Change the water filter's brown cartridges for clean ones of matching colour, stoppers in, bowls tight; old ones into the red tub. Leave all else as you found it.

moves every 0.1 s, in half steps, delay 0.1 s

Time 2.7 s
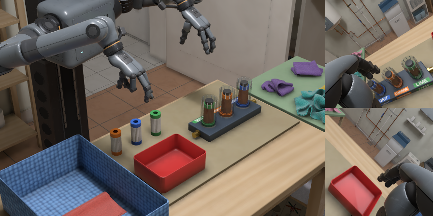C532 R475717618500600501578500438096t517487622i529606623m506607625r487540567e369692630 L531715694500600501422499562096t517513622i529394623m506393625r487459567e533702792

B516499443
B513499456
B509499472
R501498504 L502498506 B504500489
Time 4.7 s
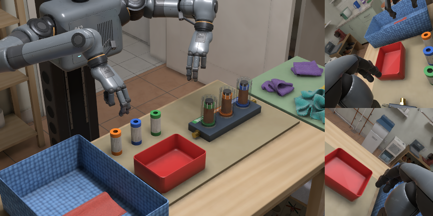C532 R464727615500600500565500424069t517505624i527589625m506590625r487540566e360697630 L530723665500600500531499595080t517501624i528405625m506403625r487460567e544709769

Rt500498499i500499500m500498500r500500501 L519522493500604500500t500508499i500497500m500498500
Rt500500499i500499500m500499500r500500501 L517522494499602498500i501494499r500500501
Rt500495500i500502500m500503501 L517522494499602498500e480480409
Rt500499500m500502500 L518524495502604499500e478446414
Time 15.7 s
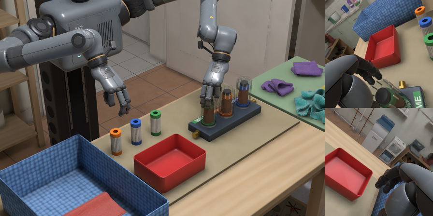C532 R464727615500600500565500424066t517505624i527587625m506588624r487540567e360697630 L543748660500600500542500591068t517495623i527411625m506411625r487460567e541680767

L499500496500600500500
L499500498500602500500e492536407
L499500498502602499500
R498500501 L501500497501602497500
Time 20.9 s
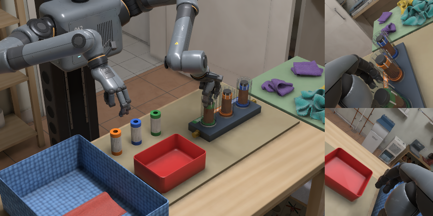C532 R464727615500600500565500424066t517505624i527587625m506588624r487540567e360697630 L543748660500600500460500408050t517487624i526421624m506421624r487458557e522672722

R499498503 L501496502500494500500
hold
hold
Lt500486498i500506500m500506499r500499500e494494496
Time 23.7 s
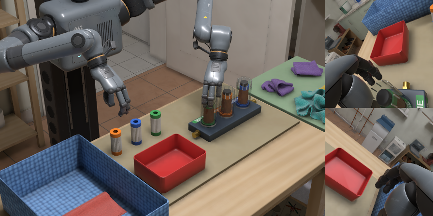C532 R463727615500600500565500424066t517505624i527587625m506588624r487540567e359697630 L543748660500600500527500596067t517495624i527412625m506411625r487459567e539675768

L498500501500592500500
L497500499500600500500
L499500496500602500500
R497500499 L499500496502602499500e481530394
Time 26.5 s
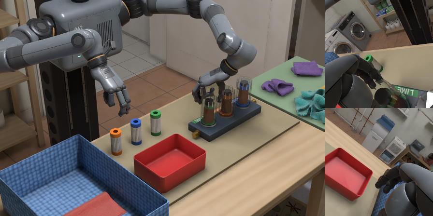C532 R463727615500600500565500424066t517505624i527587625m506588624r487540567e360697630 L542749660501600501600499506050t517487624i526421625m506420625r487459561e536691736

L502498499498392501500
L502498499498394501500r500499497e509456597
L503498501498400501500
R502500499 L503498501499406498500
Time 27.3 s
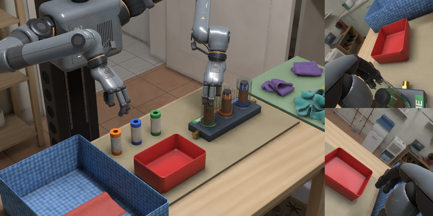C532 R463727615500600500565500424066t517505624i527587625m506588624r487540567e360697630 L543748660500600501510499600050t517487624i526421625m506420625r486458557e538672767

L501500502500438500500e497492508
L501498502500436500500e508518510
L501498502500434500500e511526502
L501498502500420500500
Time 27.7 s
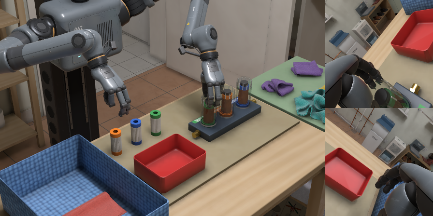C532 R464727615500600500565500424066t517505624i527587625m506588624r487540567e360697630 L543748660499600500464499593050t516487623i526421625m506420625r486458557e537670769

L501498502502402499500
L501498502501394497500e491490426
L501498502501392497500
L501500502502390499500e476490404
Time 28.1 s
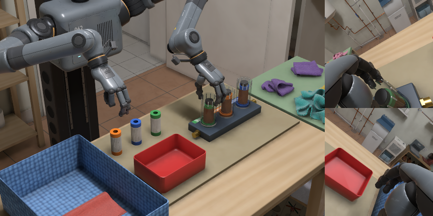C532 R464727615500600500565500424066t517505624i527587625m506588624r487540567e360697630 L543748660499600499416499554050t516487623i526421625m506420625r486458557e537671760

L503500501502392499500
R498498501 L501498502502394499500e467502408
L501498502502392499500e459502411
L500496500502394499500
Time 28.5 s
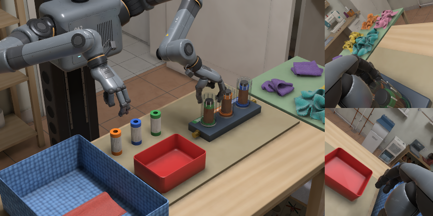C532 R463727615500600500565500424066t517505624i527587625m506588624r487540567e360697630 L543748660500600499406499465051t516488623i526421624m506421625r486458557e532670740

L499496503502394499500e457510427
L499496503500408500500e450494436
L498496501500428500500e450488447
L498494501500456500500
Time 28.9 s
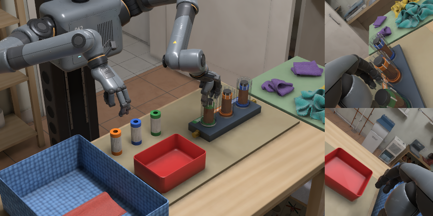C532 R464727615500600500565500424066t517505624i527587625m506588624r487540567e360697630 L543748660500600500454500411050t516488623i526422624m506421625r486458557e522671724

L498494501500484500500e487496488
hold
R498500501 Lt503478497
Lt503481498i499510499m500510498
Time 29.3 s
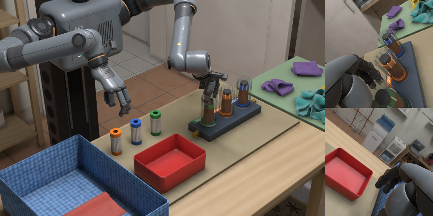C532 R464727615500600500565500424066t517505624i527587625m506588624r487540567e360697630 L543748660500600500466500406050t516488623i526421625m506421625r486458557e518670719

Lt501492499i500504499m500504499
L500494500t499500500i500499500m500499500e492492497
L500492500t499501500m500499500e488488496
Lt500502500i500499500m500499500e489490498
L498496501500516500500t500502500i500498500m500498500
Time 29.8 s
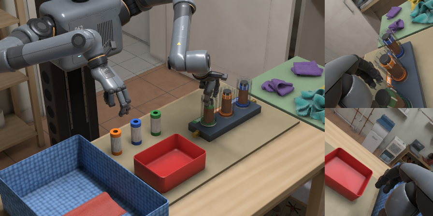C532 R464727615500600500565500424066t517505624i527587625m506588624r487540567e359697630 L543747660500600500465500406054t516489623i527420625m506419625r486458557e517669719

L498500501500540500500t500504500i500496500m500496500
L501500502500566500500t500506500i501492500m500493500r500501505
R501498502 L501500504500586500500t501504500i501494500r500502506
L501500502500598500500i500497500r500502507
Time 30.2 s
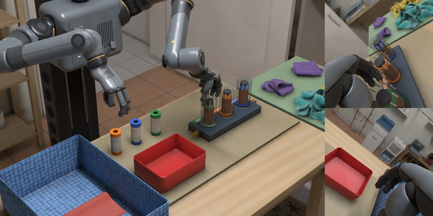C532 R463727615500600500565500424066t517505624i527587625m506588624r487540567e359697630 L543747660500600500440500420063t516493624i527415625m506414625r487458558e517665723

L499500503498600501500r500501505
L498500501498600501500
L500500500500600500500r500500502e531484580
L500502500500600500500
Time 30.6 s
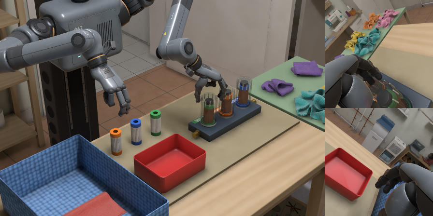C532 R463727615500600500565500424066t517505624i527587625m506588624r487540567e360697630 L543746660500600500402500483068t517495624i527411625m506411625r487460565e524659738

L498500501499600503500e550528597
L498500501499600503500
L503500501498600501500
L504502500498594501500m500500499
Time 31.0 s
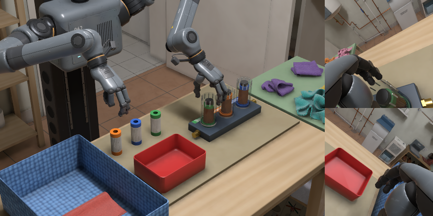C532 R463727615500600500565500424066t517505624i527587625m506588624r487540567e360697630 L542747660500600501417499556068t517496623i527411625m506411625r487460566e532662757

L504502500499586503500
L502500499499578503500
L504498499498570501500e506510510
L504500499500562500500e516530507
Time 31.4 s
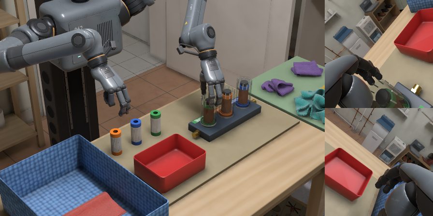C532 R463727615500600500565500424066t517505624i527587625m506588624r487540567e360697630 L542747660500600501464499593068t517496623i527412625m506411624r487460566e535665767

L504502500500562500500e524552506
L503502501500568500500e528568500
L503500501500572500500e526574490
L501500502500580500500
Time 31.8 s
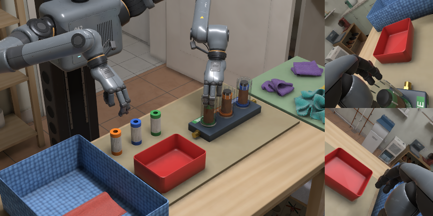C532 R463727615500600500565500424066t517505624i527587625m506588624r487540567e360697630 L543747660500600501519499598068t517496623i527412625m506411624r487460566e539675768

L500500500500592500500
L499498498500600500500
L499502498500602500500
L499502498502602499500e482530398
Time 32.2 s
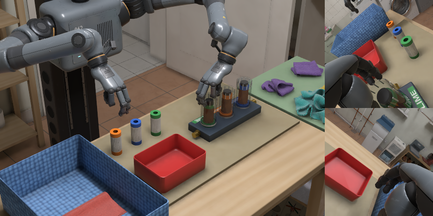C532 R463727615500600500565500424066t517505624i527587625m506588624r487540567e360697630 L543747660500600500576500565068t517496623i527412625m506411624r487460566e542688758

L497502499502602499500
L498500501501602497500e462510395
L501502502501602497500
L500498500501594497500e453502415
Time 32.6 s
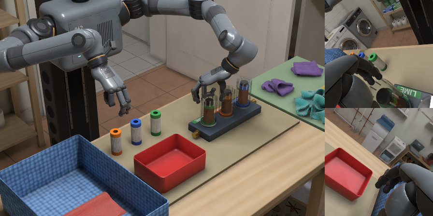C532 R464727615500600500565500424066t517505624i527587625m506588624r487540567e360697630 L543748660499600499600501495068t517496623i527412625m506411624r487460566e537693736

L500498500503578497500
L502498499502554495500e469488458
L502498499502526495500
R501500502
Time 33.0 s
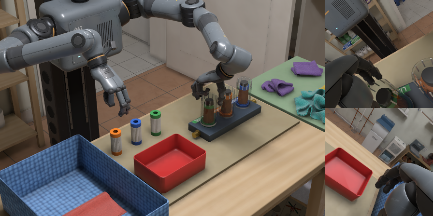C532 R463727615500600500565500424066t517505624i527587625m506588624r487540567e360697630 L542748660499600499581500441068t517496623i527412625m506411624r487460566e529693723

hold
hold
L499500503500494500500t500495500i500505500m500505500
L499500503500490500500
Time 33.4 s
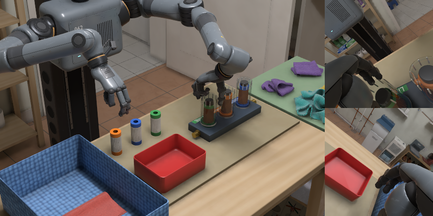C532 R464727615500600500565500424066t517505624i527587625m506588624r487540567e360697630 L543747660500600500579500438068t517496623i527412625m506411624r487460566e528693722

L500500504500492500500t500495500i500505500m500505500
R498500501 L499500503500494500500t500495500i500505500m500505500
L498500501500494500500i500505500m500505500
Lt500496500i500505500m500505500
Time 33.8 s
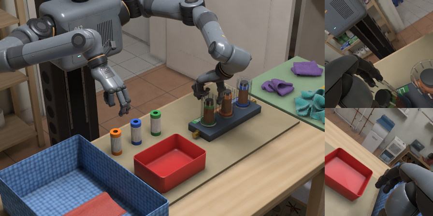C532 R463727615500600500565500424066t517505624i527587625m506588624r487540567e360697630 L543748661500600500582500443056t517490624i527418625m506417624r487460566e529693724

L500500500500496500500t500501500i500505500m500499500
L500500500500490500500t500495500i500502500m500501500
L500500500500474500500t501487499i500505499m500506499r500499498
L502500499500454500500t502478497i499509499m500510498r500500497
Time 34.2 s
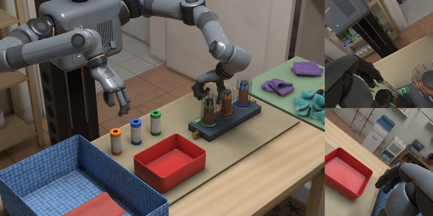C532 R463727615500600500565500424066t517505624i527587625m506588624r487540567e359697630 L542748661500600500584500446054t517490624i526421625m506419624r487460566e530693725

L500500500500426500500t502478497i499510499r500500497e533490558
L500500500498402501500t502478497i499512499m500511498r500500497
L500498500498394501500r500500497e541474600
L500498500500392500500r500500497
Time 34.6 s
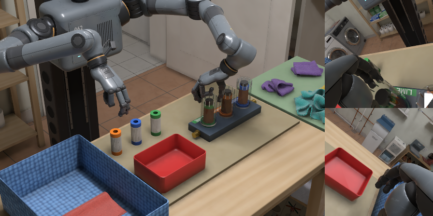C532 R463727615500600500565500424066t517505624i527587625m506588624r487540567e359697630 L542748660501600501600499497050t517487624i526421625m506420624r487460563e537691737

L502500499500392500500r500500497e520464604
L502500499498394501500
R502500499 L503500501497400499500r500499498e498454584
L503500501499408498500
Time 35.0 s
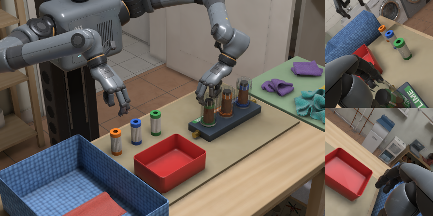C532 R463727615500600500565500424066t517505624i527587625m506588624r487540567e359697630 L542748660500600501571499571050t517487624i526421625m506420624r487460559e541683758

L503500501500418500500e484448542
L503500501500428500500i499513498r500499499
L503500501499434498500e479452508
L503500503499436498500
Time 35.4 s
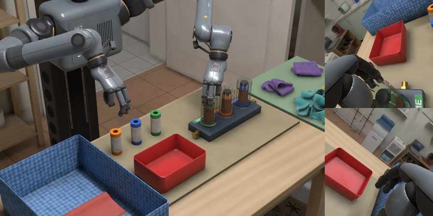C532 R463727615500600500565500424066t517505624i527587625m506588624r487540567e360697630 L542747660499600501521499598050t517486624i527420625m506420625r487459558e538673768

L503500503500436500500e497496510
L503500501500434500500e512526508
L503500503500430500500
L503500503502414499500
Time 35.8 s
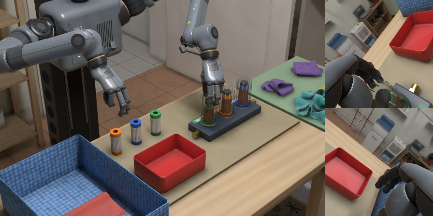C532 R463727615500600500565500424066t517505624i527587625m506588624r487540567e360697630 L542747660499600500467500594050t517486624i527421625m506420625r487458557e537671770

L503500501502398499500
L503500501501392497500
L503500503501392497500
L505500502502392499500t500479496r500499499e476492404
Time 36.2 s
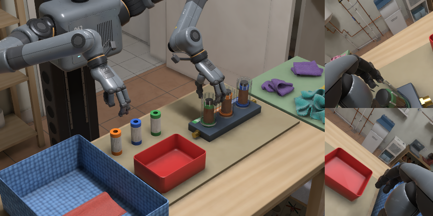C532 R463727615500600500565500424066t517505624i527587625m506588624r487540567e360697630 L543747660499600499413500550050t517486624i527420625m506420625r487458557e537671759

L505500502502392499500
L503500503502392499500e462496407
L501498504502392499500
L501498502502394499500e464516422
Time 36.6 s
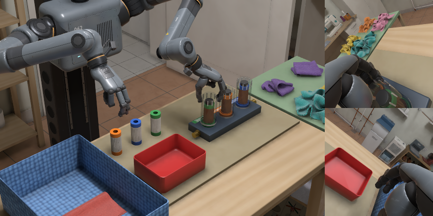C532 R463727615500600500565500424066t517505624i527587625m506588624r487540567e360697630 L543747660500600499404500470050t516488623i526422625m506421624r486457556e531670739

R500500500 L499500498502396499500e454508425
L499498498502412499500e447494435
R498500501 L500496500502432499500e451490450
L500496500500462500500
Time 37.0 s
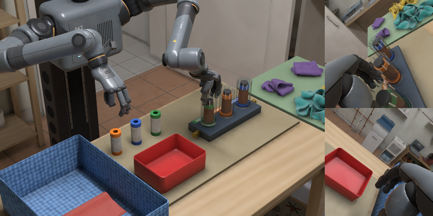C532 R464727615500600500565500424066t517505624i527587625m506588624r487540567e360697630 L543747660500600500451500413050t515488623i526422625m506421625r486457556e522671723

hold
L501500502
hold
L500496500t503477497i499511499
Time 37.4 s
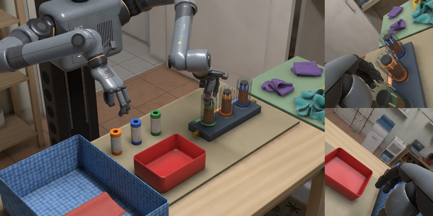C532 R463727615500600500565500424066t517505624i527587625m506588624r487540567e360697630 L543747660500600500467500406050t515488623i526422625m506421625r486457556e519671720

L500484500e486482497
L500468500500504500500e478470498
L500440500500516500500e482458513
L499414503500530500500
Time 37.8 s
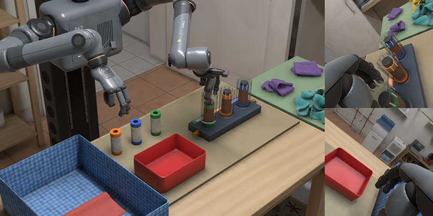C532 R463727615500600500565500424066t517505624i527587625m506588624r487540567e360697630 L543743660500600500465500406050t516487624i526422625m506421625r486457556e516668719

L501400502499548498500
L504402499500560500500
R501500502 L514422486500558500500
L529456470500550500500
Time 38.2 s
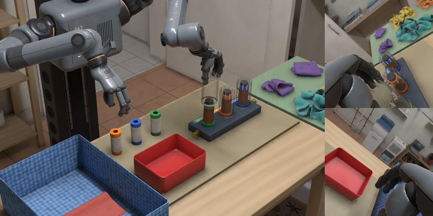C532 R463727615500600500565500424066t517505624i527587625m506588624r487540567e359697630 L543726660500600500441500419050t516487624i526422625m506420625r486457556e515656728

L547498450500554500500
L557536437500564500500
R502500499 L556564440500570500500
L551582448498572501500
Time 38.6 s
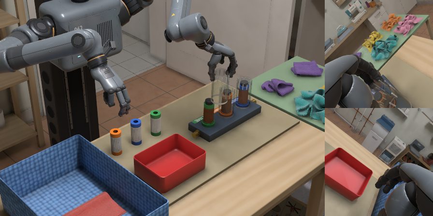C532 R463727615500600500565500424066t517505624i527587625m506588624r487540567e360697630 L552721650500600500410500457050t516487624i526421625m506420625r486457556e518659729

L539594462497570499500
L526604473497566499500e534536517
L511602485498548501500e525532510
L502590495498526501500e518532502
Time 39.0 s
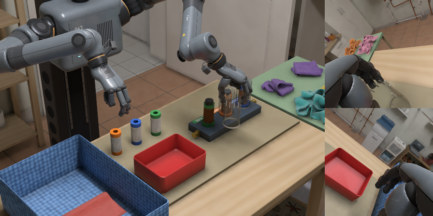C532 R464727615500600500565500424066t517505624i527587625m506588624r487540567e360697630 L562740641500600501400500509050t516487624i526421625m506420625r486457556e525667731

L498566501498510501500e512526498
L496544501e507520495
L498528501498500501500e502512495
R498500501 L498522501
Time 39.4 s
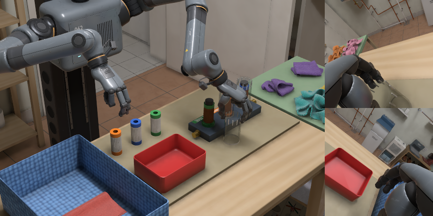C532 R464727615500600500565500424066t517505624i527587625m506588624r487540567e360697630 L562755640500600500402500521050t516487624i526421625m506420625r486457556e528673731

L500510500
hold
hold
Lt504478497i499511498
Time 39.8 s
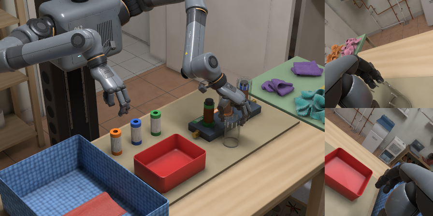C532 R463727615500600500565500424066t517505624i527587625m506588624r487540567e360697630 L562757640500600500402500521050t516487624i526422625m506420625r486457556e528674730

L500506500t503483498i499508499m500508498
Lt501494500i500503500m500503500
L500504500t499500500i500499500m500499500
Lt499501500i500499500m500499500
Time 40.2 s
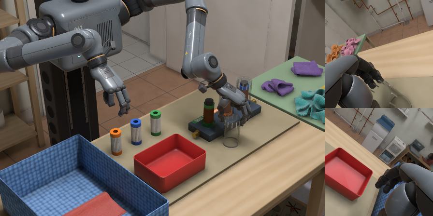C532 R463727615500600500565500424066t517505624i527587625m506588624r487540567e360697630 L562757640500600500402500521051t517488624i526421625m506420625r486457556e528674730

L500500500t500501500i500498500m500498500
L500482500t500502500i500498500m500498500
L499462503t500505500i501494500m500494500r500501502
L491448510500508500500t501506500i501492500m500493500r500501505
